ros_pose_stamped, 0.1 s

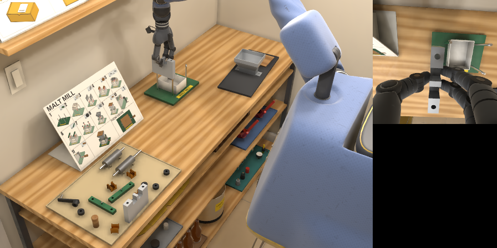R 882 -447 227, 0 -1 -100, -3 -100 1, 14, tips 0 -18 175, 15 18 177, -15 18 177. Base. Camera -146 1031 1297, 41 -67 -63, -85 -53 1
pose: {position: {x: 0.8820, y: -0.4472, z: 0.2274}, orientation: {x: 1.000, y: -0.016, z: -0.001, w: 0.005}}
gripper: {position: 0.0139}
thumb: {thumb_x: 0.0000, thumb_y: -0.0183, thumb_z: 0.1751}
index: {index_x: 0.0152, index_y: 0.0182, index_z: 0.1772}
middle: {middle_x: -0.0152, middle_y: 0.0180, middle_z: 0.1773}
base: {forward: 0.0000, left: 0.0000, turn_left: 0.000}

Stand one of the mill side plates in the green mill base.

pose: {position: {x: 0.9022, y: -0.4808, z: 0.2272}, orientation: {x: 1.000, y: -0.016, z: 0.004, w: 0.011}}
gripper: {position: 0.0000}
thumb: {thumb_x: 0.0000, thumb_y: 0.0038, thumb_z: 0.1647}
index: {index_x: 0.0152, index_y: 0.0000, index_z: 0.1696}
middle: {middle_x: -0.0152, middle_y: -0.0015, middle_z: 0.1694}
